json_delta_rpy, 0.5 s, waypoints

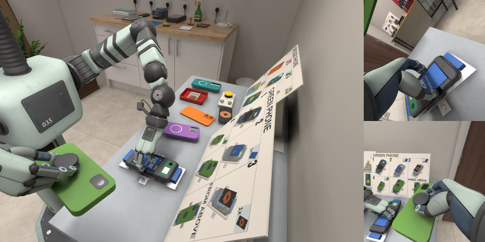R 434 -198 224, 21 73 -65, 96 -27 1, 11, tips 13 23 103, 13 57 105, 5 38 52, -9 36 46. L 472 -8 39, 2 -1 -100, 5 100 -1, 47, tips 12 -8 104, 20 -67 105, 6 -68 105, -9 -35 47. Base. Camera 692 -327 497, -26 74 -62, 94 35 3

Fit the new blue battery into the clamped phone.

{"right": {"position": {"x": -0.1, "y": 0.4, "z": 0.2}, "grip": 0.00, "thumb": {"thumb_x": 0.0, "thumb_y": 16.0, "thumb_z": -5.0}, "index": {"index_x": 4.2, "index_y": -22.6, "index_z": -8.8}, "middle": {"middle_x": 0.0, "middle_y": 0.0, "middle_z": -0.1}, "ring": {"ring_x": 0.1, "ring_y": -0.8, "ring_z": 0.2}}, "left": {"position": {"x": -0.5, "y": -0.1, "z": -0.2}, "rotation": {"roll": -0.6, "pitch": 0.4, "yaw": 0.0}, "grip": 0.78, "thumb": {"thumb_x": 0.0, "thumb_y": 8.9, "thumb_z": 0.0}, "index": {"index_x": 0.2, "index_y": -8.9, "index_z": 0.2}, "middle": {"middle_x": 0.0, "middle_y": -11.0, "middle_z": 0.0}, "ring": {"ring_x": 0.0, "ring_y": 0.7, "ring_z": 2.7}}, "base": {"forward": -0.2, "left": -0.2, "turn_left": 0.0}}
